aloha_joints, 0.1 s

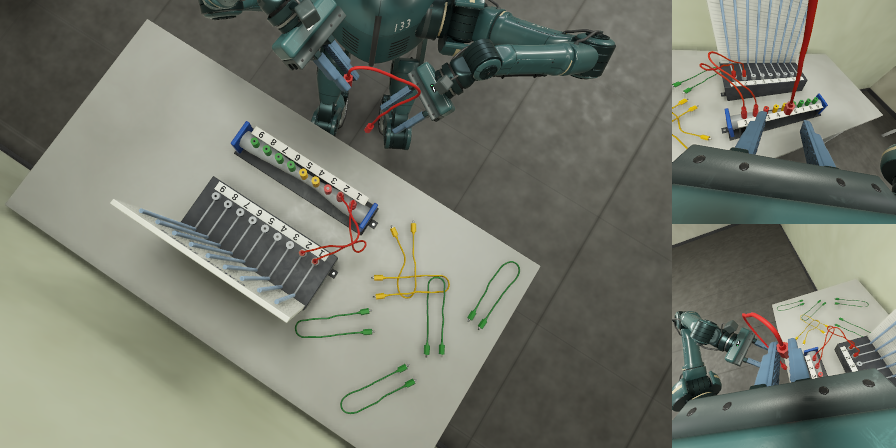R joints 141 22 -76 55 -53 88 -3, 429 -40 535, 39 69 -61, 87 -49 0, 13. L joints 132 56 -89 121 -66 49 22, 393 62 316, 47 -72 -50, -82 -57 6, 48. Torso joints 196. Base. Camera 759 -8 1187, -13 -2 -99, -14 99 0
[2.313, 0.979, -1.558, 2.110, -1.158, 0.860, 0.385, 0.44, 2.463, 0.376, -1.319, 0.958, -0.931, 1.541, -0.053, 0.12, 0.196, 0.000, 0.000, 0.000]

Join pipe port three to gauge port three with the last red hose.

[2.320, 0.943, -1.587, 2.144, -1.270, 0.776, 0.536, 0.44, 2.463, 0.376, -1.319, 0.958, -0.931, 1.540, -0.053, 0.00, 0.196, 0.000, 0.000, 0.000]
